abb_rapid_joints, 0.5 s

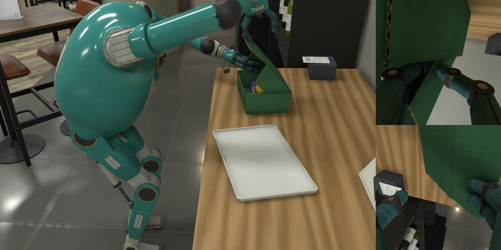R joints 129 42 -72 83 96 -85 -109, 563 37 1049, 26 20 -95, -97 2 -26, 83, tips 0 -51 146, 12 48 147, -12 49 147. L joints 51 62 -43 127 -3 -40 -16, 566 107 885, 84 -49 -24, 48 87 -12, 0, tips 0 5 145, 12 -9 147, -12 -9 147. Torso joints 396. Base. Camera 250 -1407 1487, 1 86 -50, 100 -3 -3
T_ROB_R: MoveAbsJ [128.8,41.8,-71.8,82.9,96.3,-84.7,-109.2], vmax, fine, tool0;
T_ROB_R: g_MoveTo 82.7;
T_ROB_R: Set_thumb [0.0,-50.8,145.6];
T_ROB_R: Set_index [11.5,48.5,146.9];
T_ROB_R: Set_middle [-11.5,49.5,146.8];
T_ROB_L: MoveAbsJ [51.4,62.4,-43.2,127.0,-3.5,-39.8,-15.5], vmax, fine, tool0;
T_ROB_L: g_MoveTo 0.0;
T_ROB_L: Set_thumb [0.0,5.5,145.0];
T_ROB_L: Set_index [11.5,-8.6,147.4];
T_ROB_L: Set_middle [-11.5,-9.2,146.9];
Set_torso [395.8];
Set_base [0.0,0.0,0.0];

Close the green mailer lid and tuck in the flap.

T_ROB_R: MoveAbsJ [122.5,40.7,-75.5,84.4,94.5,-79.1,-109.4], vmax, fine, tool0;
T_ROB_R: g_MoveTo 84.3;
T_ROB_R: Set_thumb [0.0,-51.0,145.6];
T_ROB_R: Set_index [11.5,52.2,146.2];
T_ROB_R: Set_middle [-11.5,49.9,146.8];
T_ROB_L: MoveAbsJ [51.9,62.7,-43.1,127.2,-3.0,-39.7,-15.6], vmax, fine, tool0;
T_ROB_L: Set_thumb [0.0,-10.8,137.6];
T_ROB_L: Set_index [11.5,14.7,133.9];
T_ROB_L: Set_middle [-11.5,12.8,134.9];
Set_torso [393.9];
Set_base [0.0,-0.1,0.0];
